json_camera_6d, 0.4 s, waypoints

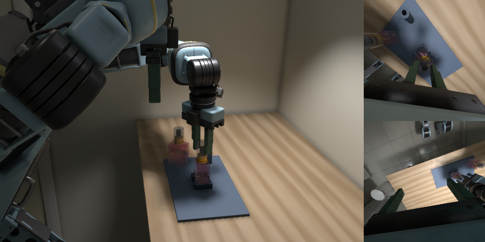R -52 -68 760, 0 93 38, -5 -37 93, 110. L 55 71 1048, 1 93 38, 69 27 -67, 31. Camera 1379, 0 -93 -38
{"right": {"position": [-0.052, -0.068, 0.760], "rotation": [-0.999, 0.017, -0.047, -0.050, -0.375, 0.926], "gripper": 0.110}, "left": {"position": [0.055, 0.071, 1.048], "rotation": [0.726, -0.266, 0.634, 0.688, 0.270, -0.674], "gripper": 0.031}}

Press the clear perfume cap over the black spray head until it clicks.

{"right": {"position": [-0.051, -0.067, 0.760], "rotation": [-0.999, 0.015, -0.047, -0.050, -0.375, 0.926], "gripper": 0.110}, "left": {"position": [0.055, 0.090, 1.057], "rotation": [0.727, -0.258, 0.636, 0.686, 0.277, -0.672], "gripper": 0.023}}
